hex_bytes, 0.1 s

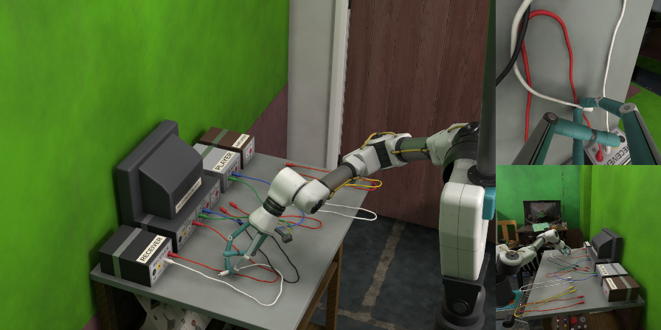R -59 1441 1608, -54 79 -29, -70 -61 -37, 35, tips 0 53 154, 8 4 200, -8 4 200. Base. Camera 1454, -1 56 83, 100 1 0

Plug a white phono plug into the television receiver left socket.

7DA86A7778017AA871E3B800800800800800800800800800800800800
